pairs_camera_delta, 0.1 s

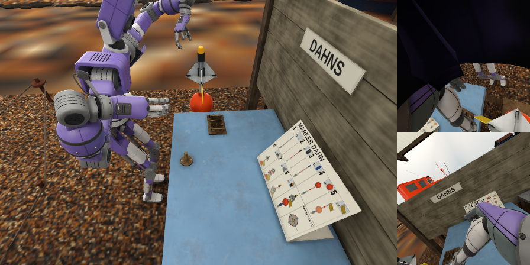R -158 -106 630, 25 -27 93, 96 18 -20, 96, tips 15 -12 123, 21 106 124, 4 106 125, -13 107 122. L -83 -538 1161, 29 68 68, 61 -68 42, 80, tips 15 0 124, 24 -94 126, 6 -94 125, -10 -40 66. Base. Camera 1658, -2 -71 -71

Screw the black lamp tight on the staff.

R: position x=+1 y=+0 z=+0 rotation rx=+0.0 ry=+0.0 rz=+0.1 thumb thumb_x=+0 thumb_y=+0 thumb_z=+0 index index_x=+0 index_y=+0 index_z=+0 ring ring_x=+0 ring_y=+0 ring_z=+0 | L: position x=-10 y=+0 z=-7 rotation rx=-0.1 ry=-0.6 rz=+0.4 grip=-1 thumb thumb_x=+0 thumb_y=+0 thumb_z=+0 index index_x=+0 index_y=+0 index_z=+0 middle middle_x=+0 middle_y=+0 middle_z=+0 ring ring_x=+0 ring_y=+0 ring_z=-1
